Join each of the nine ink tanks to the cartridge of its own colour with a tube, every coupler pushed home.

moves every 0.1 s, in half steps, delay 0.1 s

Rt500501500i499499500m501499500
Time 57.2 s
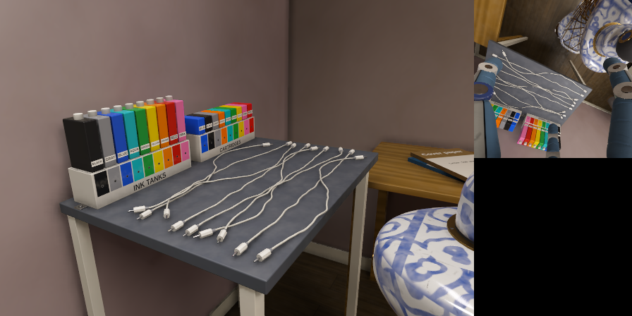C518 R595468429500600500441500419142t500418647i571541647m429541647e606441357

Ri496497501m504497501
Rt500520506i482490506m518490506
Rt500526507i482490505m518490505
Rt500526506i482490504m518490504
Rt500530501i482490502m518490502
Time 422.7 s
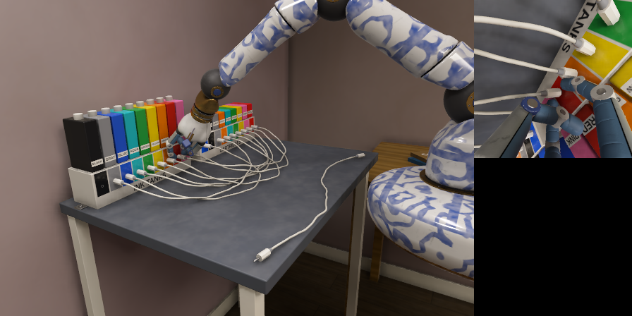C518 R458571485455582535434443548032t500529602i519510646m480510646e552476443

Ri499508502
Ri500508502
R502500501i501508503
R519502491499494502500i502508503
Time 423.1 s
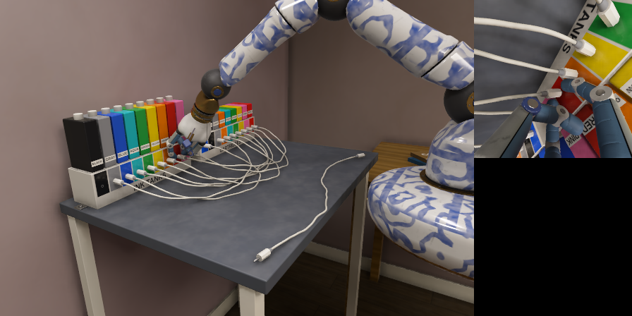C518 R458571484455582535434443548032t500528602i519511647m480510646e552476443

R534504480499488502500i503507502
R528502484i502499499
R511500494500496500500i500495498m500501500
Ri499495498
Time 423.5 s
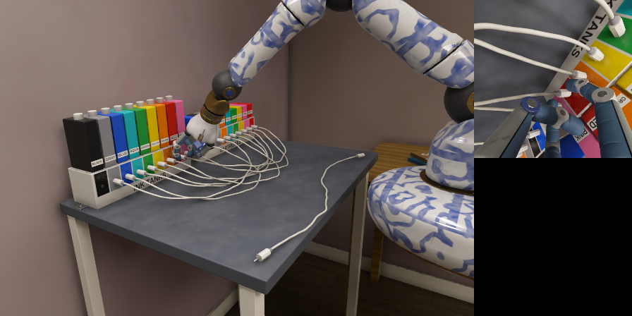C518 R463572481452582532431442544035t500529602i521515648m480511646e555472442

hold
Ri493494499m508496501
Ri492494499
Ri491494499m509495499
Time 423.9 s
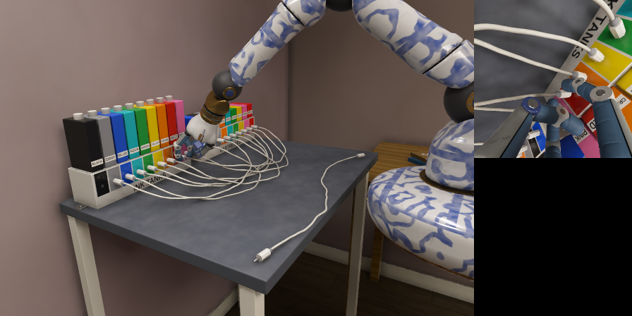C518 R463572481452582531431442544027t500529602i516509647m485509648e555472442

Ri490494498m511494496
Ri491495497
Ri492496497m508495497
Ri488494495m512494496
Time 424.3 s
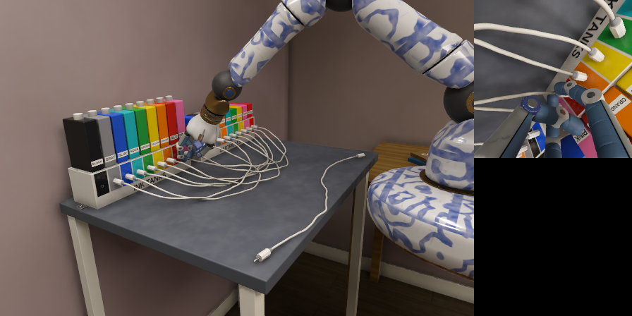C518 R463572482452582531431442544017t500528602i509504646m491504646e555472442

Ri487495494m513495495
R503500499i485495492m515495492
Ri482496490m518496490
Ri482497490m518497490
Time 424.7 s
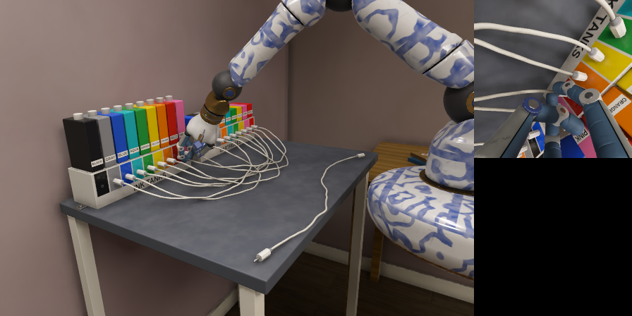C518 R463572482452582532431442544015t500528602i509504647m492503647e555472442

Rt500499498i481498490m519498490
hold
R498498499
R489496506
R481494514
R475494518i492499495m507500495
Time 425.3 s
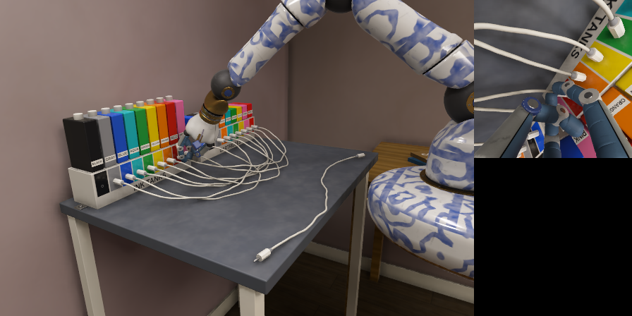C518 R462572482452582531431443544013t500528600i509501646m492500646e555472443

R471494518t500501501i487503494m509505495
R470494520t500501502i485506494m511509495
R473496519i485506495m512508496
R475498518i486507497m512508499
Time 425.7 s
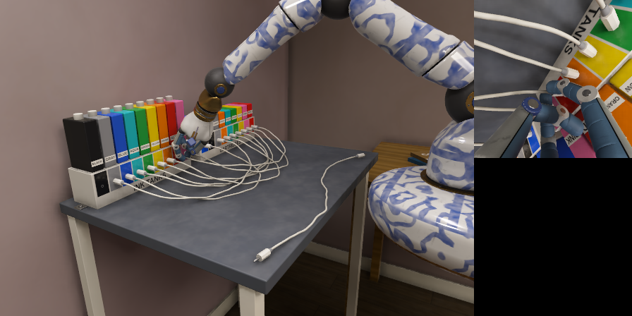C518 R458571484453583531431444545019t500528602i508491641m490491641e553476446

R479500515t500499498i489508500m512508501
R481504514
R485506511
R499508502
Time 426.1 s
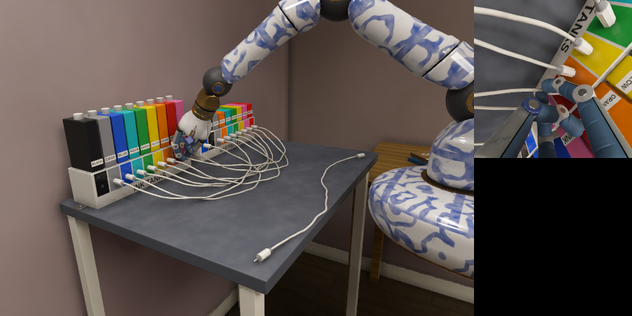C518 R458570485453582531431443545023t500528600i508487641m491487641e553476447

R514508493
R524510484
R529508482t500501502i494512500m506512500
R522506488i492510497m509510497
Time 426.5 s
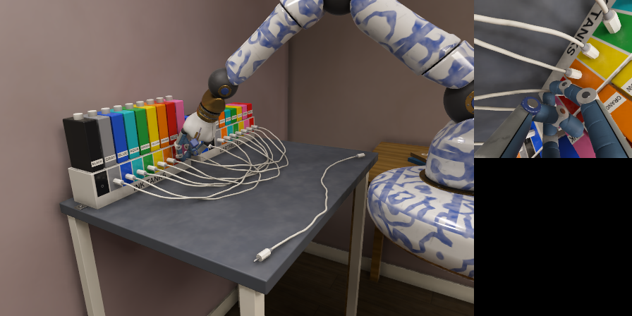C518 R462571482452582531431442544015t500528601i508504647m491504647e555472443

Ri489509495m511508495
Ri487502493m514502493
Rt500499498i485496492m514499493
Ri486494492m514497493
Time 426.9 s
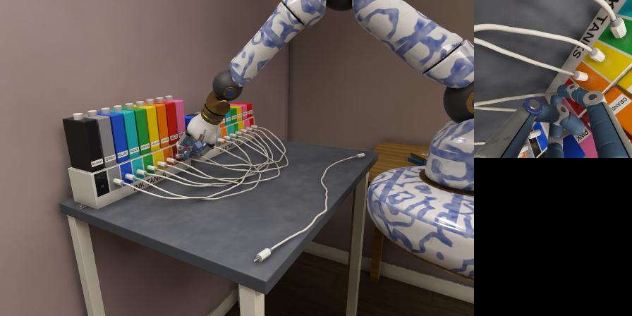C518 R463572481452582531431442544020t500528600i508511647m492511647e555471442

hold
Rt500491517i507504499m493504499
R501500498t500487524i507505499m493505499
Rt500486522i507505499m493505499
Rt500491513i508503501m491504501
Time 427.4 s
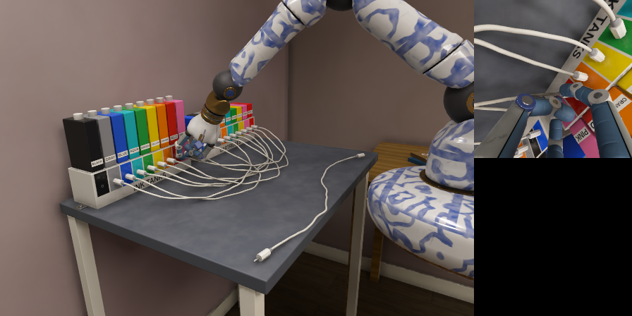C518 R463572481452582531431442544021t500518619i513514646m487514646e555472442

Rt500496507i506499501m494499501
Rt500498505i504497501m497497501
Rt500499504
Rt500499501i500498500m500498500
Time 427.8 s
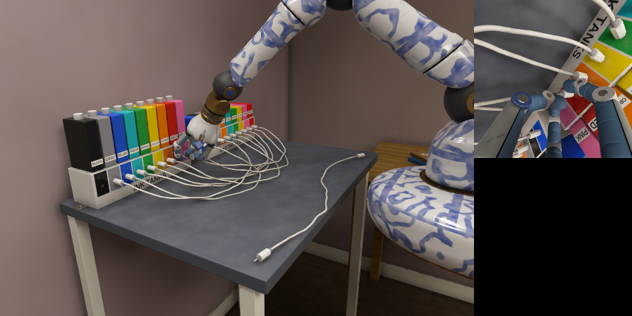C518 R463572481452582531431442544023t500511631i520513647m480513647e555471442

Rt500501497
Rt500500498i500499500
Rt500501497m500499500
hold
Rt500501498
R508490492500498500500
R523474477502496501500
